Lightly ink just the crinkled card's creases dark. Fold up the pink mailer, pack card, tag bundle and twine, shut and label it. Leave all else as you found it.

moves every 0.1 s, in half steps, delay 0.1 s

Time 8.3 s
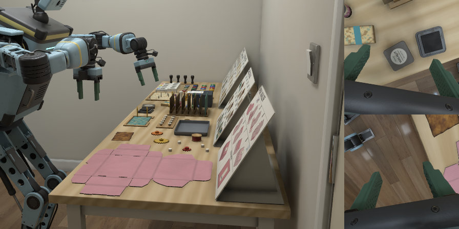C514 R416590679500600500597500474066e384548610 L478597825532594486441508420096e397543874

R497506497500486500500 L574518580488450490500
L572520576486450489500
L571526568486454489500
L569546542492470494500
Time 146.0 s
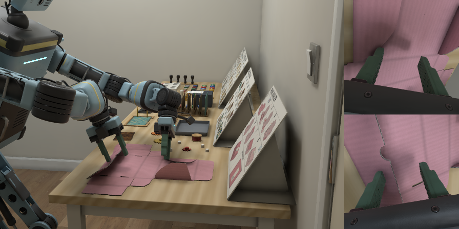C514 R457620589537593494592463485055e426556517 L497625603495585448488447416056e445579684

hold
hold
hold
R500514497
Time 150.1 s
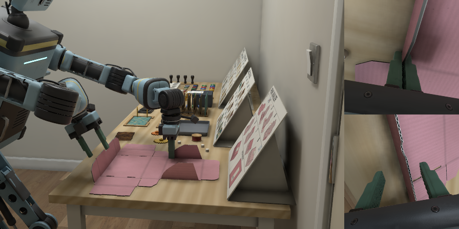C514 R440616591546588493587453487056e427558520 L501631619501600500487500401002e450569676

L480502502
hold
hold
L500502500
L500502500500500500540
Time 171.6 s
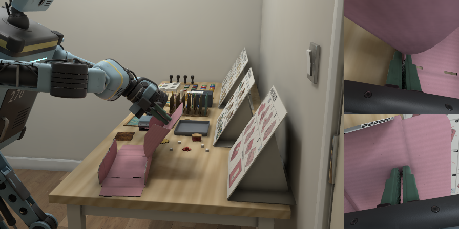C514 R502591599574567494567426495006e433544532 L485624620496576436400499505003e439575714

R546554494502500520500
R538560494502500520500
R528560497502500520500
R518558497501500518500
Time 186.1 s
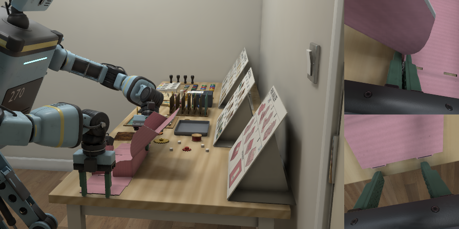C514 R447629535500600500599500484060e392563483 L478624621491576436401500514003e438572716

R500512500
R500500500 L500500500500500500500
hold
hold
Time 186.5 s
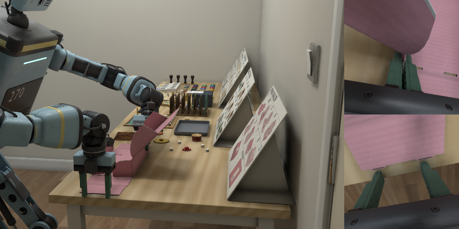C514 R447630535500600500599500484060e392563483 L478624621491576436401500514003e438572717

hold
hold
hold
R501500508
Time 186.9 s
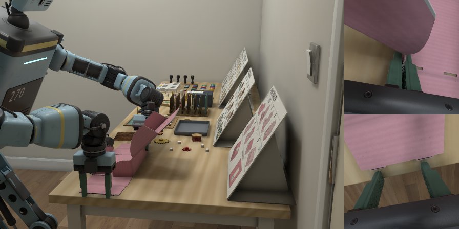C514 R447630535500600500599500484060e392563483 L478624621491576436401500514003e438572717

R503500515
R503496513
R501492506
R501486506
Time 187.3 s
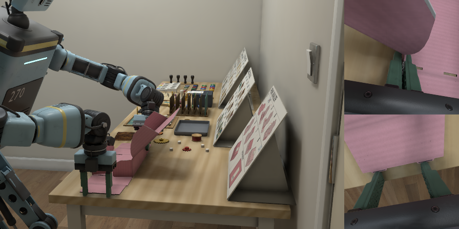C514 R447629537500600499599500484059e393564484 L478624622491576436401500514003e438572717

R500486503
R500492497503500500500
R499504492
R499512492
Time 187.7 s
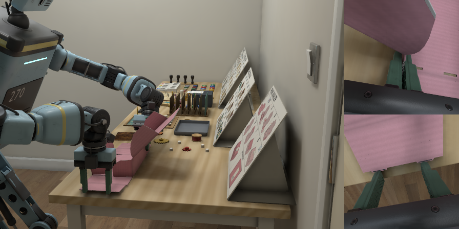C514 R447627537500600500599500484060e393563484 L478624621491576436401500514003e438572717

R498514496
R501510506
R503504513
R504496511
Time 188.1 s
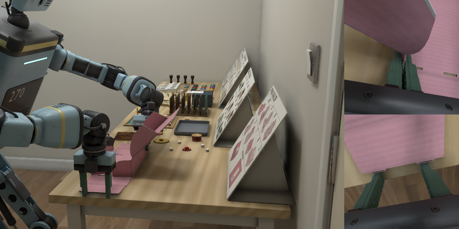C514 R447630537500600500599500484059e392564484 L478624621491576436401500514003e438572716

R502492510504500498500
R502492507
hold
hold
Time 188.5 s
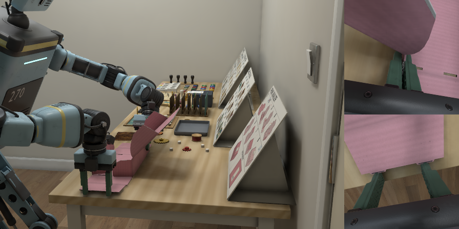C514 R447629537500600501599500484059e393564484 L479624622491577436401500514003e438572717

hold
R503488513506500499500
R502476520514506498504
R503474525528518497500
R503478528541530500500
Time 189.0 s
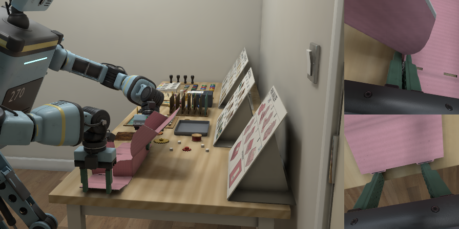C514 R447626538500600505598500482064e392563483 L479624622491577436401500514003e438572717

R503480528546542501500
R501486524543546504500
R503494515529530503500
R503500505510512500500 L496502492
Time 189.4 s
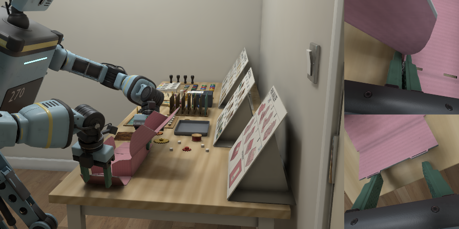C514 R447622543504594533590511458064e384563479 L479624622491577436401500514003e438572717

hold
hold
R496496512515526510506e489496494
R494490521532550521500e479496491
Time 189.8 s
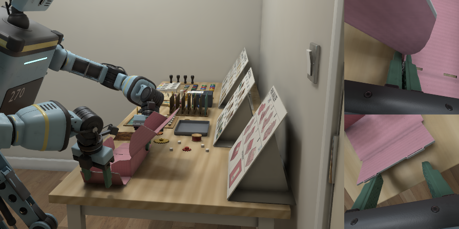C514 R448622543505593537588513454063e383563479 L478624621491576436401500515003e438572717

R494488526538558526500
R495488529536558529496
R494490533532556533500
R493488538530554537484
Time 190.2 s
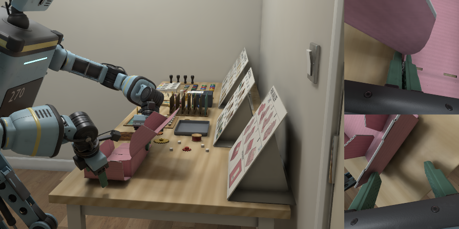C514 R446619549508581558554546430065e377564477 L478624621490576436401500514003e438572717

R491488539530554539500
R495488542528552538500
R501490547523540532500
R506490553516528525500e521508509
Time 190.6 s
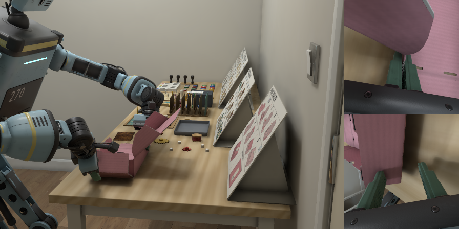C514 R445616557511571570514569429053e376565477 L479624621491576436401500514003e438572717

R510492554502520520500
R513494551486514517497
R514498547463508514497
R516500541444504512500
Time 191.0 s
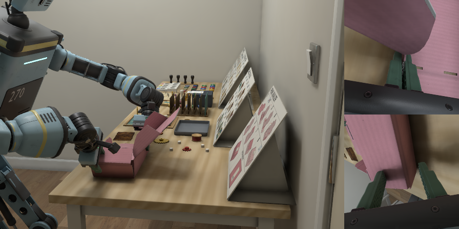C514 R446614569510573567489568428050e387566482 L479624621491576436401500514003e438572717

R519504533433502510500
R519510528428500509492e626472586
R514516514430500508500
R507522501437502508487
